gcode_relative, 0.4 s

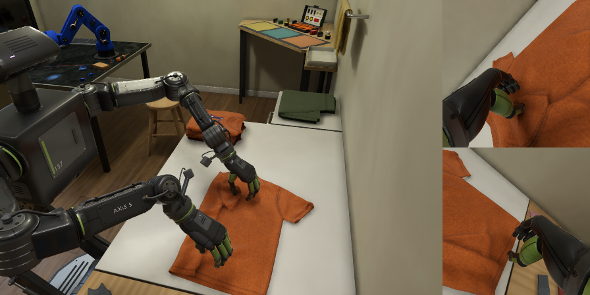R 598 -148 94, 0 -1 -100, 100 -5 0, 35, tips 15 22 124, 21 72 125, 4 72 125, -13 73 122, -28 75 109. L 615 147 33, -1 0 -100, -99 17 1, 33, tips 15 -23 125, 21 -71 125, 4 -71 126, -13 -71 121, -28 -73 110. Base. Camera 771 -657 776, -22 80 -56, 97 26 -2

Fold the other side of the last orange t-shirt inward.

T1 G91 G1 X0.0 Y0.0 Z0.0 A0.0 B0.0 C0.0 S35.5
T2 G91 G1 X29.4 Y4.5 Z1.1 A0.0 B0.0 C0.0 S37.3
T2 M100 (thumb) -0.1 1.0 0.0
T2 M100 (index) 0.0 -1.1 0.0
T2 M100 (middle) 0.0 -1.2 0.1
T2 M100 (ring) 0.0 -1.4 0.1
T2 M100 (little) 0.0 -1.8 0.0
